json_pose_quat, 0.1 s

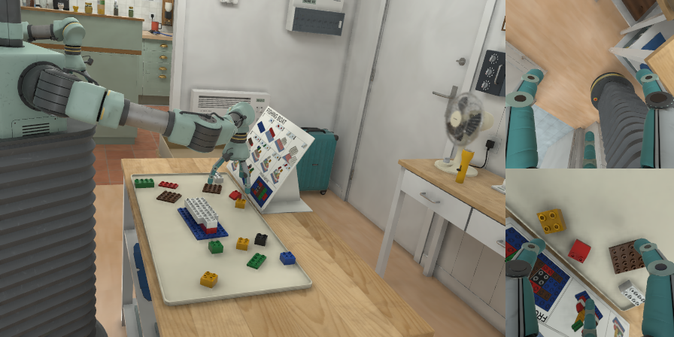R 608 -312 58, 0 0 -100, 16 99 0, 142, tips 0 -79 147, 68 40 147, -68 40 146. L 417 409 229, 0 0 -100, 71 -71 0, 142, tips 0 82 147, 71 -41 147, -71 -41 147. Base. Camera -472 -1247 648, 73 58 -35, 65 -75 12
{"right": {"position": [0.608, -0.312, 0.058], "rotation": [0.000, -0.082, -0.997, 0.001], "gripper": 0.142, "thumb": [0.000, -0.079, 0.147], "index": [0.068, 0.040, 0.147], "middle": [-0.068, 0.040, 0.146]}, "left": {"position": [0.417, 0.409, 0.229], "rotation": [0.002, 0.924, 0.381, -0.002], "gripper": 0.142, "thumb": [0.000, 0.082, 0.147], "index": [0.071, -0.041, 0.147], "middle": [-0.071, -0.041, 0.147]}, "base": [0.000, 0.000, 0.000]}

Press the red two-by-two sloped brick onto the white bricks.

{"right": {"position": [0.608, -0.312, 0.053], "rotation": [-0.001, -0.083, -0.997, 0.001], "middle": [-0.069, 0.040, 0.146]}, "left": {"position": [0.417, 0.408, 0.229]}}
